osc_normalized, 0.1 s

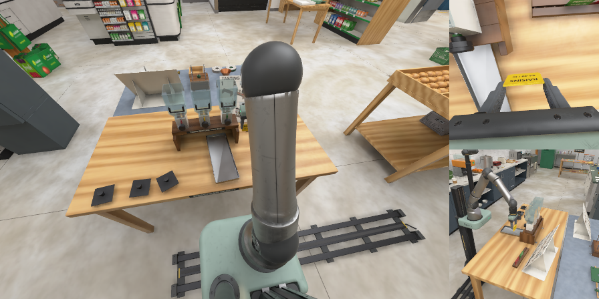R 542 -76 195, 6 0 -100, -5 -100 0, 63. Base. Camera 5 138 740, 59 -10 -80, -16 -99 0

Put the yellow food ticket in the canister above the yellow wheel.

[-0.073, 0.088, 0.093, 0.001, 0.000, 0.005, 0.04, 0.000, 0.000, 0.000]
